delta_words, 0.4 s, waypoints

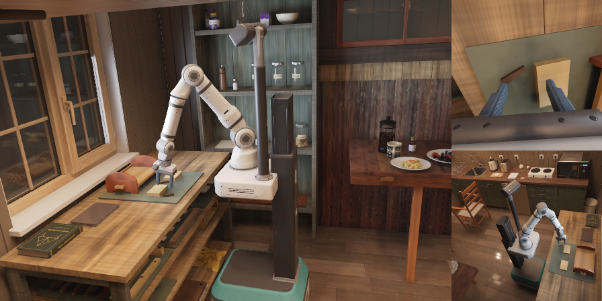R -371 761 1848, -16 97 16, -93 -20 31, 62. Base. Camera 839, -2 31 95, 100 7 0

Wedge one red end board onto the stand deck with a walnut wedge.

R right 15 down 3 near 2 tipaway 11 ccw 12 tipright 6 open 1 B500500500
